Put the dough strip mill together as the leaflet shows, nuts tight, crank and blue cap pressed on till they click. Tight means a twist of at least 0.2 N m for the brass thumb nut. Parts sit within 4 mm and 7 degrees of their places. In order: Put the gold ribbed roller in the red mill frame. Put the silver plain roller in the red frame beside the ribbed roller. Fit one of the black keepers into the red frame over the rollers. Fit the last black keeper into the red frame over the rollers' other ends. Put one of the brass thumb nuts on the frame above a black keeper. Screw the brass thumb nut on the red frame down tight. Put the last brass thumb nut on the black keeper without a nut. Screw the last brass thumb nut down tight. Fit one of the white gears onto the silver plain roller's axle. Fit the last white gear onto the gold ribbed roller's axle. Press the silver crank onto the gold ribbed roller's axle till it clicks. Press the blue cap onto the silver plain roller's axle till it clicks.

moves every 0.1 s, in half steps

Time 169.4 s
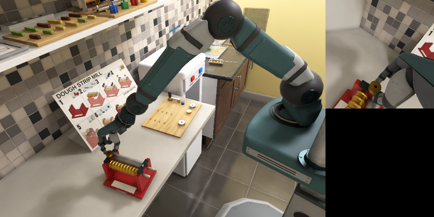C536 R437651390489596473407500536011t506529622i515563625m506545562e535541397

R500500500500500500500t505493501i500507500m500499504
Rt508493502i500508500
Rt506497502i500505500m500500507
Rt504500501i500501500m500500506
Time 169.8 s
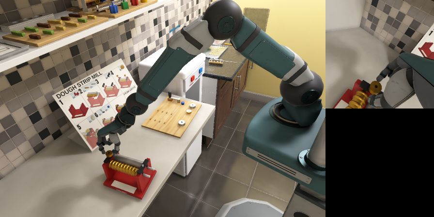C536 R437651390489596473407500536022t513521624i515571625m506544567e535541397

R498500499511486496500m500500506
R497498497523470493500m500499504
R496498494535454492500m500500502
R497498492542442495500m500500502
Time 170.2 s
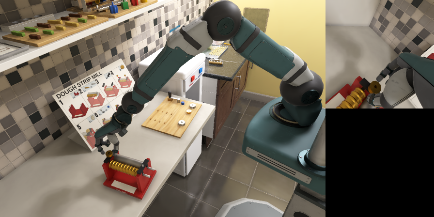C536 R437651390498599487401500516020t515522624i515571625m506543573e535542396

R500500491545438498500
R501500492545436503500
R502500490544438509500
R505500489544442515500
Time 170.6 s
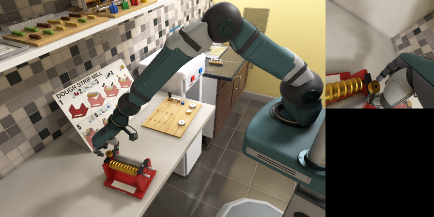C536 R437651389494598519405500470020t515522624i515571625m506543574e534542394

R506502492538450517500
R507502494532460517500
R503500497519478511500
R501500498507492503500
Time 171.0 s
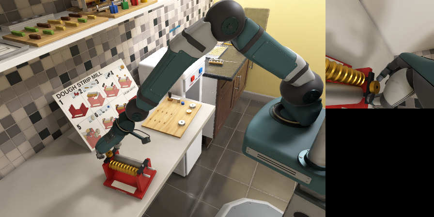C536 R437651389475590536417500444020t515522624i515571625m506543574e536541393

R500500500
hold
hold
R504500500
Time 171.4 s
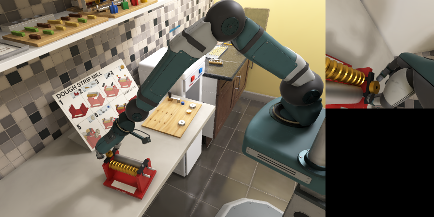C536 R437651388474589537418500443020t515522624i515571625m506543574e536541393

R507500499
hold
hold
hold
Rt500505500i500495500
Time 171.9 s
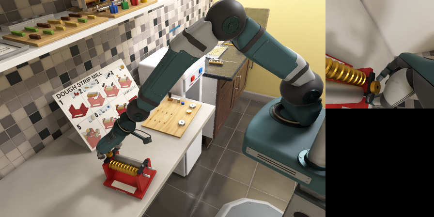C536 R438651388474589537418500443020t515523624i515571625m506543574e536540393

hold
Rt500505500i500495500
Rt500504500i500495500
Rt500504500i499500500
Rt501506498i501493498m500500499
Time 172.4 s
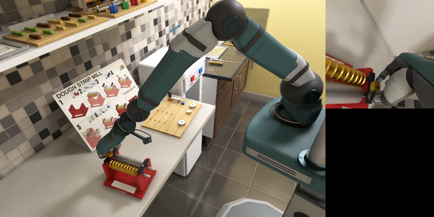C536 R438651388474589537418500443011t515529624i515566625m506543574e536540393

Rt501515495i502483494m500500497
Rt502524491i504475490
R500500500496504498500i504475491m500500497
R499498502485516493500m500500497
R497498503477528487500t502523492m500500497
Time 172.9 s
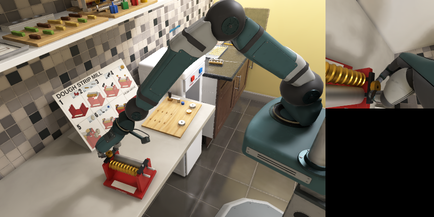C536 R438651388481593533414499450009t515530624i515564625m507544570e536541393

R496498505474534486500m500500497
R497498507471538487500m500500497
R497498507472540489500
R498498510471540491500m500500497
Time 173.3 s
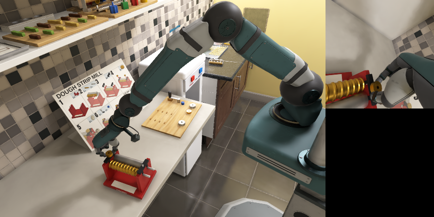C536 R438651388496599515403500476009t511530624i515563625m507544567e535542394

R500498511472540494500t508524491m500500497
R501500512472540498500
R503500512471542500500i504478491m500501498
R503500512471542500500
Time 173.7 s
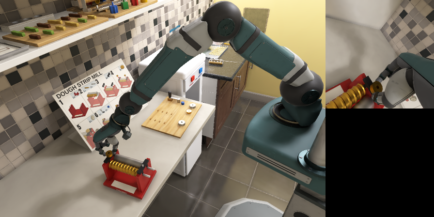C536 R437651388499600494400499506008t507530623i516563625m507544563e535542395

R505500513471542502500t513524492
R508502512471540506500
R508502512470540508500t517523492
R509504513470538508500
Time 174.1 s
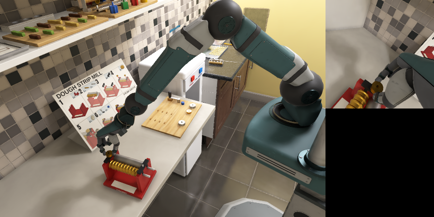C536 R437651389491597475405499532008t506531623i517563625m507545563e535541397

R509504513474534510500
R508504510478526510500t519523492
R507504510489514506500
R502502501
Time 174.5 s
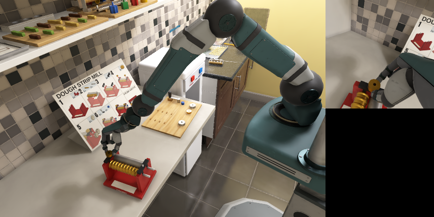C536 R439651390480591464413500549007t511533623i516564625m507545563e536540398

Rt514520493
R498500495
Rt509513496i502485495
R498500495500500500500t501502500i500497500
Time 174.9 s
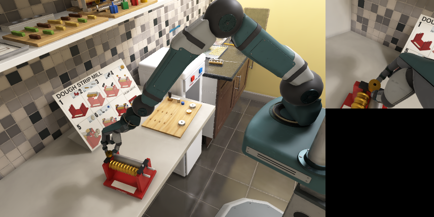C536 R438651390480591464413500549007t511533623i515565625m507545563e536540398

Rt500498500i500502500
Rt501496500i500503500
R501502498t503493500i500504499m500500502
R499500502t505492501i500505500m500499506
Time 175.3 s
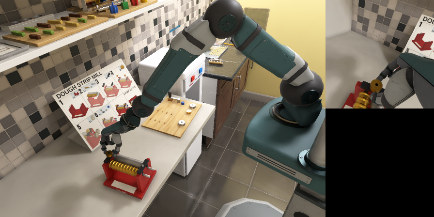C536 R438651389480591464413500549015t511527623i515569625m507545564e536540397

R501500503t504494501i500505500
Rt503497501i500501500m499500506
R500500500505494498500i500499500m499500506
R496498498517482492500
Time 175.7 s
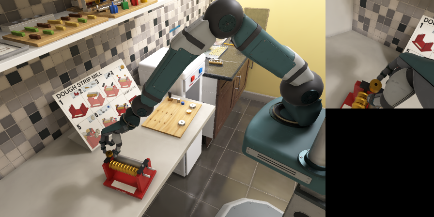C536 R438651390482592466411500546020t515522624i515572625m506544572e536540397

R495496496527468488500
R496496494536456488500
R494496493540448490500
R495498491543444493500
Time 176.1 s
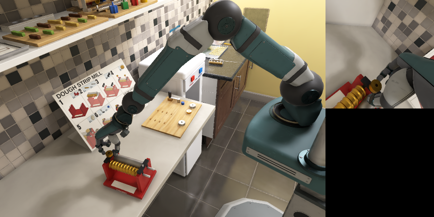C536 R438651389497599486402499518020t515522624i515572625m506544573e535541396

R497498492543440497500m500500501
R501498492543440502500
R504500491542440508500
R505502489543442513500
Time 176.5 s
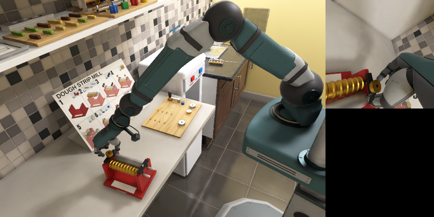C536 R438651389492598521405499467020t515522624i515572625m506543574e535542394

R506502492539450516500
R505502494533460515500
R504502495525470513500
R503500499512486508500
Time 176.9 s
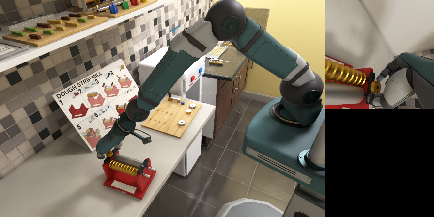C536 R438651388474589537418500443020t515522624i515572625m506543574e536540393

hold
R500500500500500500500
hold
Rt500504500i500496500
hold
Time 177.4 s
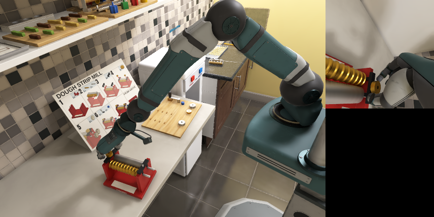C536 R438651388474589537418500443017t515524624i515570625m506543574e536540393

Rt500504500i500496500
Rt500503500i500496500
Rt500503500i500496500
Rt500499500i500495500
Rt501506499i501493499m500500499
Rt501516496i502485495m500500497
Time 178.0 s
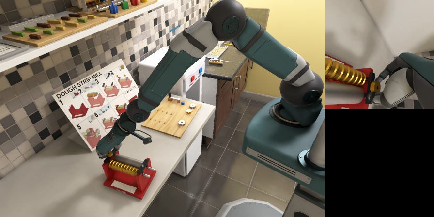C536 R438651388474589537418500443012t515527624i516565626m506543574e536540393

Rt503525492i504477491
Ri503477491m500500497
R499500502496504498500t502524492m500500497
R498498504486516492500t501519494i502482494m500500497
R495498506477528487500t502521493i504480493m500500497
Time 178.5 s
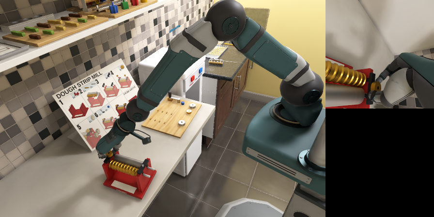C536 R438651388476590536417500445010t515529624i515564625m506544570e536541393

R494498508472534485500t503524492i504477492m500500497
R497498507471538487500t504525491i504476491m500500497
R497500507470540489500m500500497
R499500508471540491500m500500497
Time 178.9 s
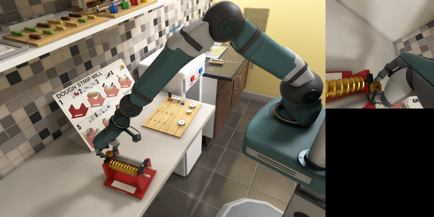C536 R438651388495598517404500472009t513529624i520563625m506544565e535542394

R500500509472540494500
R500500509470542498500t507522493i498479492m500501498
R501500507471542500500t509523492i498478491
R503500508471540500500t510524491i499477490
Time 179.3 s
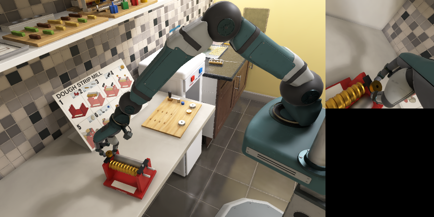C536 R438651389499600496400499503008t510531623i519563625m506544563e535542396

R503502508472540503500t511524491
R505502509471540506500t513523492
R506502511470540508500
R508502512472538509500
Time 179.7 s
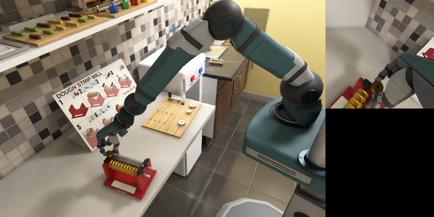C536 R438651389491596475405500532008t508531623i518564625m506545563e535541397

R508504510474532510500t517523492i502477491
R508504510478526510500
hold
R502502510497506501500t519522492i500475489
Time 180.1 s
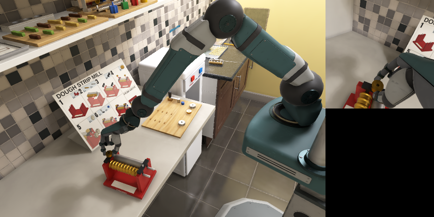C536 R438651389480591464412500548007t507533622i520565626m506545563e536540397

hold
R502502510500502500500t520522492
Rt512514497i501484495
Rt502503500i501497500
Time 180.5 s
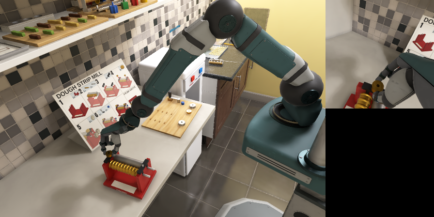C536 R438651388480591464412500548008t507532623i516565625m506545563e536540397

Rt500499500i501501500
Rt500496500i501503500
Rt502493500i501504499m500500502
Rt505492501i500504499m500499506
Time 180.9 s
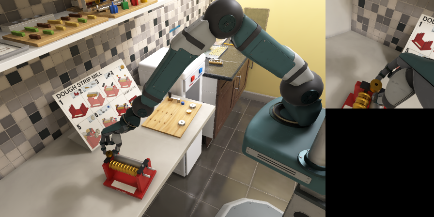C536 R438651390480591464413500549014t507528623i518569626m506545563e536540397

R500498500t506495501i498502499
Rt505497501i498500500m500500506
R500492500t503499501i498499500m500500506
R500474500m500500505
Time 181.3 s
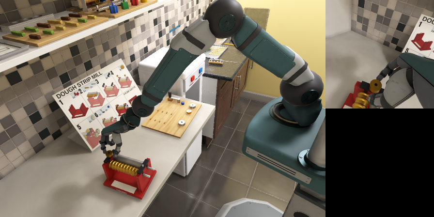C536 R438651390480591464413500549020t513523624i516571625m506544570e536540397

R509464509t501500500m500500502
R530470531504500500500t501500500m500500502
R550486555508500497500m500500501
R569502575511502496500
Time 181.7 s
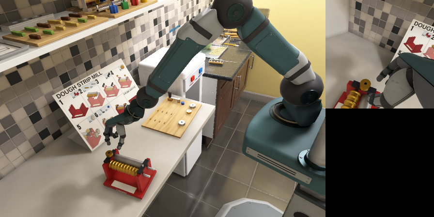C536 R444645396480592467413499549019t515523624i515571625m506543574e542534400

R580514589513504495500
R585518593513504495500
R585518593514504493500
R585518593512506492500
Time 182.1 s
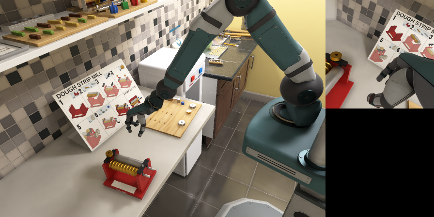C536 R462648416483596476414497552019t515523624i515571625m506543574e549529407

R584518595512508492500
R584520595512508492500
R584522595512508492500
R584522595510510492500
